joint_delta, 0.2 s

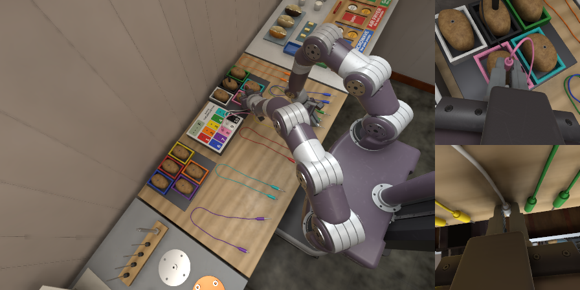R joints 13 50 18 110 -14 41 -1, 239 -268 18, -63 -1 -78, 2 -100 0, 12. L joints -37 62 13 71 1 -15 -1, 585 -212 74, 61 -47 -64, -61 -79 -1, 11. Torso joints 770. Base. Camera 247 344 1017, 30 -26 -92, -83 -54 -12

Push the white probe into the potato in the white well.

R501501501500502495498488 L501502498497497503502512 B500500500
